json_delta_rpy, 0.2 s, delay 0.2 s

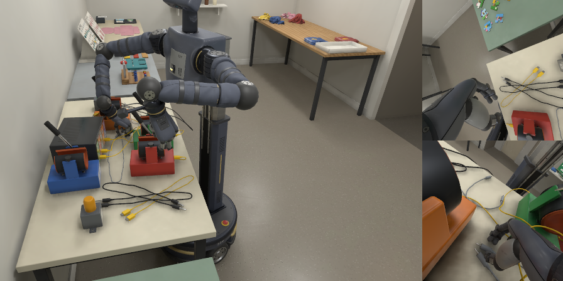R 323 -253 819, 11 -16 -98, -90 41 -17, 22, tips 15 29 124, 24 65 125, 6 66 125, -10 40 66, -22 39 60. L 440 373 1133, -23 -63 -74, 13 -78 61, 28, tips 15 -25 124, 24 -69 126, 6 -68 125, -10 -40 66, -22 -39 60. Base. Camera 895 1215 1711, -54 -66 -52, -79 62 4

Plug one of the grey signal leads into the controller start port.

{"right": {"grip": 0.10, "thumb": {"thumb_x": 0.0, "thumb_y": 2.1, "thumb_z": 0.0}, "index": {"index_x": 0.0, "index_y": -4.3, "index_z": 0.0}, "middle": {"middle_x": -0.1, "middle_y": -3.1, "middle_z": 0.4}}}
